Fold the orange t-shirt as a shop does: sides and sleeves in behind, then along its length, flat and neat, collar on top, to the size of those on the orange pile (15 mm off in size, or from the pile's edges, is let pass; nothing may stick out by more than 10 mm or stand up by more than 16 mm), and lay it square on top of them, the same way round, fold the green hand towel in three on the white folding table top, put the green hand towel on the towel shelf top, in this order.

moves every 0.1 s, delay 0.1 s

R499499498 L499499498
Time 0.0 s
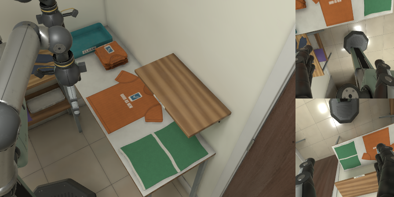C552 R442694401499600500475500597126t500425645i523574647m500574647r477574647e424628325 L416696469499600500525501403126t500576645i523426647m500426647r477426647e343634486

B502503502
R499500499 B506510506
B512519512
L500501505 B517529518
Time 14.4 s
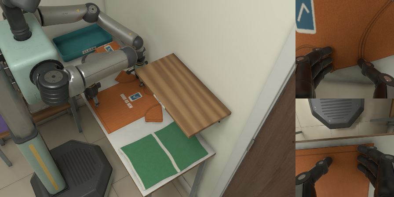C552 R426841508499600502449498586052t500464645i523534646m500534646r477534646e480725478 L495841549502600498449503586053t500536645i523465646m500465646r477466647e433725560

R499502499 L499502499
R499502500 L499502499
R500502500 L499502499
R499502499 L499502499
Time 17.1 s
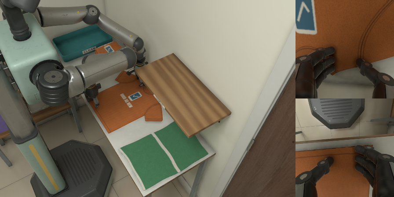C552 R426843508499600502449498586043t500468645i523529647m500528647r477528647e480727478 L495842549501600498449502586043t500532645i523472647m500472647r477472647e433727558

Ri500495500m500495500r500495500 Lt500495500i500505500m500505500r500505500
Rt500506500i500495500m500495500r500495500 Lt500495500i500505500m500505500r500505500
R500502500t500506500i500495500m500495500r500495500 Lt500495500i500505500m500505500r500505500
Rt500506500i500495500m500495500r500495500 Lt500495500i500505500m500505500r500506500
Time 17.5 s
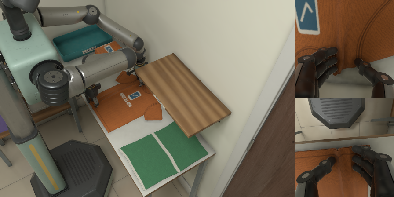C552 R426843508499600501449498586033t500472645i523523647m500523647r477523647e480727478 L495842549501600498449502586034t500529645i523477647m500477647r477478647e433727558

Rt500505500i500495500m500495500r500495500 Lt500495500i500505500m500505500r500506500
R499501500t500505500i500495500m500495500r500495500 Lt500495500i500505500m500505500r500506500
Rt500505500i500495500m500495500r500495500 Lt500495500i500505500m500505500r500506500
Rt500505500i500495500m500495500r500495500 Lt500495500i500505500m500505500r500506500
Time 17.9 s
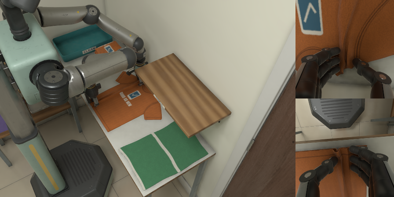C552 R426843508499600501449498586022t500477645i523517647m500517647r477517647e480727478 L496842549502600498449502586024t500525645i523483647m500483647r477484647e433727558

R500502499t500505500i500495500m500495500r500495500 Lt500495500i500505500m500505500r500506500
Rt500505500i500495500m500495500r500495500 L498501499t500496500i500505500m500505500r500506499
Rt500505500i500495500m500495500r500495500 L498502499t500496500i500505500m500505500r500506499
Rt500505500i500495500m500495500r500494500 Lt500496500i500505500m500505500r500506500
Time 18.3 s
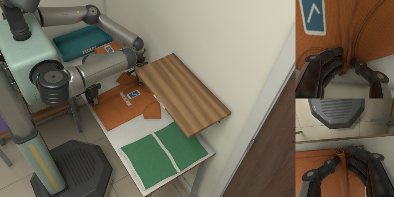C552 R426843508499600502449498586013t500482645i523512646m500512647r477513647e480727478 L496842548502600498449502586015t500520645i523488647m500488647r477490647e433727559

Rt500505500i500495500m500495500r500494500 Lt500496500i500505500m500505500r500505500
R499501499t500505500i500495500m500494500r500494500 Lt500496500i500505500m500505500r500505500
Rt500501500i500495500m500494500r500494500 Lt500496501i500505500m500506500r500505500
Ri500495500m500494499r500494499 Lt500495500i500506500m500506500
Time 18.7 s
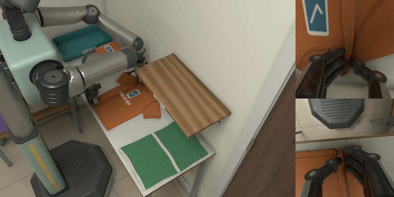C552 R426843508499600502449498586005t500485645i523507647m500507647r477507647e480727478 L495842548502600498449503586006t500517645i523493647m500493647r477495647e433727559

Rt500503499i500499500m500498499r500498499 Lt500495498i500503498m500504498r500504498
R500502499t500513495i500496498m500493497r500494497 Lt500484493i500509496m500510495r500510495
Rt500522490i500491495m500489495r500490495 Lt500475487i500513493m500515492r500514493
Rt500528485i500488493m500485492r500487493 Lt500472486i500514494m500517492r500514493
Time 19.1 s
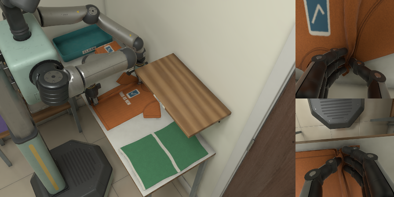C552 R426843508499600502449498586002t500485646i523503647m500505647r477502646e480727478 L495842548502600498449503586004t500516645i523497646m500495647r477500646e433727559

Rm500484492 Lt500473486i500512494
R499502499i500494497 Lr500507496
Rr500492496
Ri500499500
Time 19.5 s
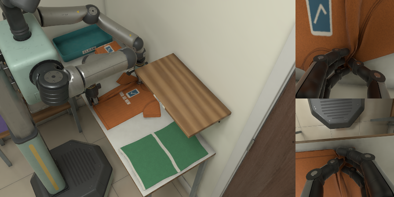C552 R426843508499600502449498586001t500489645i523493641m500507647r477497644e480727478 L495842548502600498449503586003t500515645i523501645m500494647r477507643e433727559

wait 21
R499498499 L499498500
R499493498 L499494500500500501500
R498489497499500500500 L500490501501499501500e501500498
R498486497 L500487501502499501500e501499498
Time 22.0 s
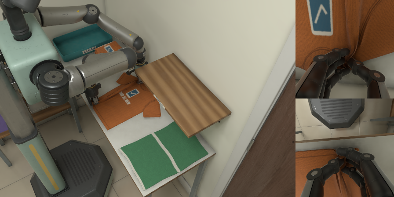C552 R426842508499600502449498586000t500491644i523492641m500508648r477496644e481726478 L495842548501600498449503586003t500514645i523501645m500494648r477507643e433726559

R498484498499500499500i500499500 L498485501
R499482498499499499500 L499482500501500501500
R499482498 L499481501
R500481497 L500480500500499500500
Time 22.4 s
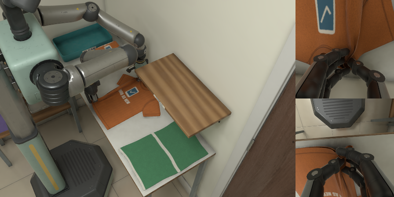C552 R426835507500600500448499585000t500491644i523492641m500509648r477496644e481722479 L495835549500600499448500585003t500514645i523501645m500494648r477507643e433723561

R500480497500499500500 L499480501
R500480497 L499479501500499500500m500519491
R500481497 L499480501
R500482498499499500500e502485499 L499481501500499500500
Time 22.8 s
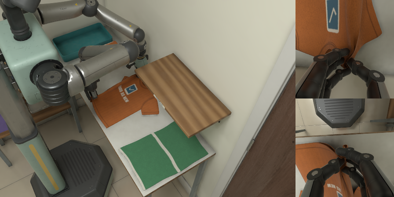C552 R426827506500600501447499585000t500491644i523492641m500509648r477496644e483716477 L495827549500600499447500585003t500513644i523501645m500493648r477511641e432718564

R500484498e502486499 L499482500
R499485498e503488498 L500483500
R499488498500500500500 L499486500
R500490498 L499488500501499500500
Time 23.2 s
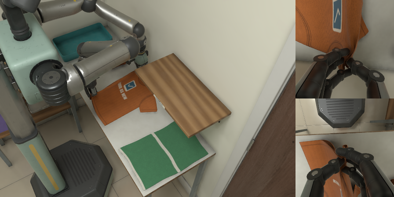C552 R427819506500600500446500584000t500491644i523492641m500509648r477496644e484710477 L495820549500600499446501584003t500512644i523501645m500492648r477513640e431713566

L499493500
R499498499500500500500
hold
hold
hold
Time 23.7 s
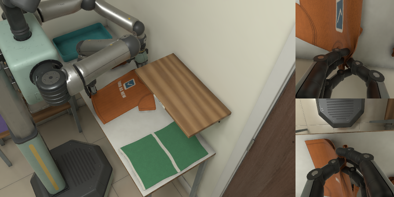C552 R427817505500600500445500584000t500491644i523492641m500509648r477496644e484708477 L495817550500600500445500584003t500512644i523501645m500492648r477513640e431711567

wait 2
R500495498500499500500 L499494501500499500500
R501490496500497500500 L498489503500498500500
R502487496500496500500 L497486504500497500500
R502485495500496500500 L497484504500496500500
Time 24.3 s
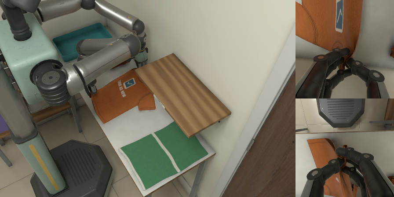C552 R428815505500600500444500583000t500491644i523492641m500509648r477496644e485707476 L495815550499600500444500583003t500512644i523501645m500492648r477513640e430710568

R503483495500496500500m500480491 L496482505500495500500
R504481495500496500500 L496480506500495500500
R505480494500495500500 L495479507500495500500
R505479494500494500500 L495478508500494500500
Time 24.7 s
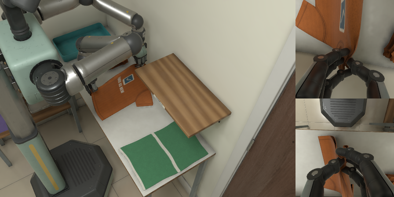C552 R429808503499600500439499579000t500491644i523492641m500509648r477496644e487701473 L493808552500600499439500579003t500512644i523501645m500492648r477513640e428706571

R506479493500494499500 L494477508500493500500
R507478493499494500500e505479488 L494477508500493500500e493485505
R508477492499492500500 L493476509500492500500
R508477492500491500500 L492475510501491500500e492482506
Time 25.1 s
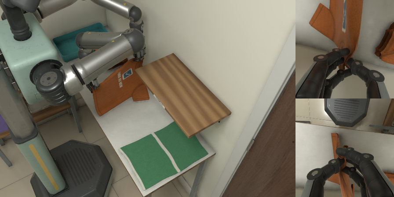C552 R433798501500600500431500573000t500492644i523492641m500509648r477496644e489693468 L491799556500600499431501573002t500512644i523501645m500492648r477513640e424701575

R510477491500490500500 L490475511500490500500e491480506
R511476491500489500500 L489475511500489500500e489483508
R512476491500489500500 L487475511500488500500e488480507
R513477491499489500500 L485476511500489501500e488480506
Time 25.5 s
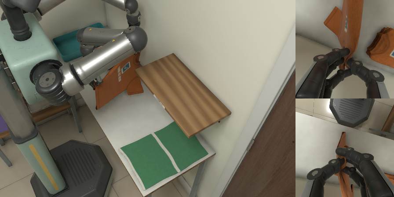C552 R437788498499600501421499561000t500492644i523492641m500509648r477496644e491684459 L488789561500600499421501562002t500512644i523501645m500492648r477513640e419693579

R514477491499489499500 L484476511500488501500e487483507
R514478491500489499500r500492496 L484477511500488500500e486483507
R514480492500488500500 L485478510500488500500e486481505
R514481493499488500500 L485479508500488500500t500477487
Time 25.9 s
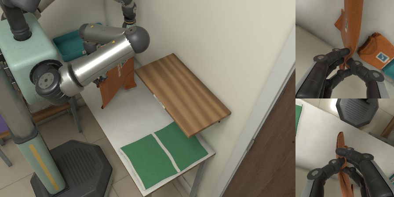C552 R443779494500600501412500547000t500492643i523492641m500510648r477496644e493677449 L481779565500600499412500547002t500512644i523501645m500492649r477513640e413684583

R513482494499489500500 L485481508500489501500
R513483495500490500500 L485483507500489501500e488488504
R512485496500490500500 L485484506500489500500e488484502
R512485496500490499500 L485485505501490500500e487487503
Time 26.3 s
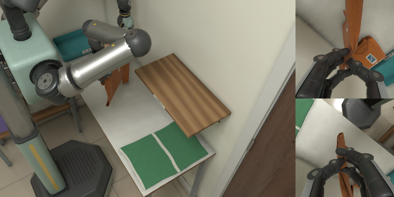C552 R450771492499600500405499531000t500493643i523491641m500510648r477496644e494672439 L476771569500600499405500531002t500511644i523501645m500492649r477513640e406678586

R511486496500491499500t500521488 L485485504500490500500e488491503
R511488497500492500500e496488486 L485487503500491501500e489490502
R511489498499492500500e494485488 L486488503500491501500e490488500
R510489498500492500500e494487490 L487489503500492500500e490490501
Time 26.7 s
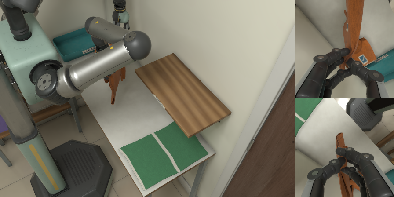C552 R455765491499600501401499517000t500493643i523491641m500510649r477496644e494668432 L470765570500600499402500517002t500511644i523501645m500492649r477513640e400673588

R508491498500493500500e497493492 L487491502500493500500e491495502
R508492499500494499500e498496494 L488492501500493501500
R507495499500495499500e499498496 L490493501500494501500
R506495499500496500500 L492495501500495500500
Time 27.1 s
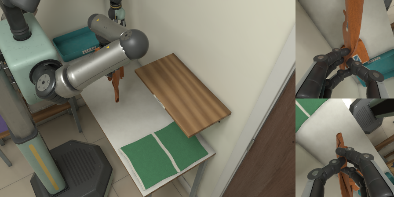C552 R459761491500600500400500505000t500493643i523491641m500510649r477496644e492664428 L465761571500600499400500506002t500511644i523501645m500492649r477513640e395670589

R504497499 L494497500
hold
hold
hold
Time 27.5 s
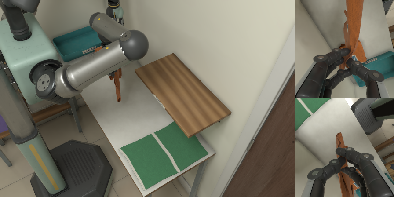C552 R461760491499600501400499501000t500493643i523491641m500510649r477496644e492663426 L463760572500600499400500502002t500511644i523501645m500492649r477513640e392669590

hold
B498500500
B490500500
B475501499
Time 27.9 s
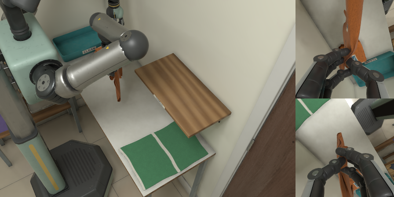C552 R461760491499600501400499501000t500493643i523491641m500510649r477496644e491663426 L463760572500600499400500502002t500511644i523501645m500492649r477513640e392669590

B460502498
L492495497 B451502498
B448502499
B454502499
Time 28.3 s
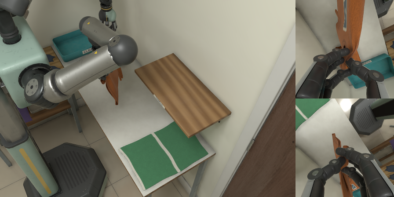C552 R448760483499600500400499502000t500493643i523491641m500510649r477496644e478663418 L450760564500600499400500502002t500511644i523501645m500492649r477513640e379669583

B465502499
B480501499
hold
hold
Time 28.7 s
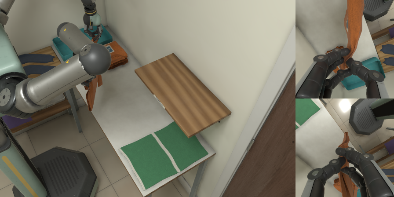C552 R433759475500600501400500502000t500493643i523491641m500510649r477496644e464663411 L435759556501600500400501502002t500511644i523501645m500492649r477513640e366669575

hold
hold
hold
hold
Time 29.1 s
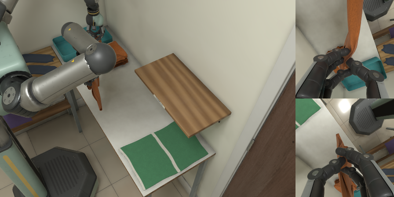C552 R436761476499600500400499502000t500493643i523491641m500510649r477496644e464663411 L438761557500600499400500502002t500511644i523501645m500492649r477513640e366669575

hold
hold
hold
hold
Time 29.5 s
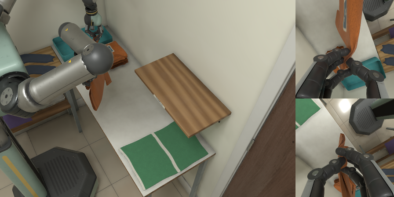C552 R434760475499600501400499502000t500493643i523491641m500510649r477496644e464663410 L436760556500600499400500502002t500511644i523501645m500492649r477513640e366669575

R498499499500500500500 L498499499
hold
hold
L499499500
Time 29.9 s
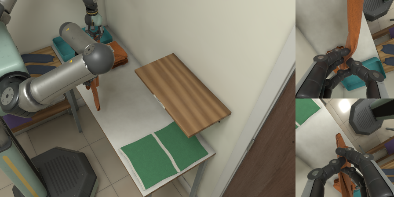C552 R434760475499600501400499501000t500493643i523491641m500510649r477496644e464663411 L436760556500600499400500503002t500511644i523501645m500492649r477513640e366669575

hold
hold
hold
hold
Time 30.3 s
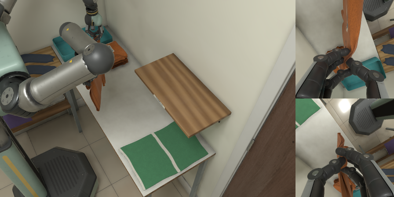C552 R434760476499600501400499501000t500493643i523491641m500510649r477496644e464663411 L436760556500600499400500502002t500511644i523501645m500492649r477513640e366669575

hold
hold
hold
hold
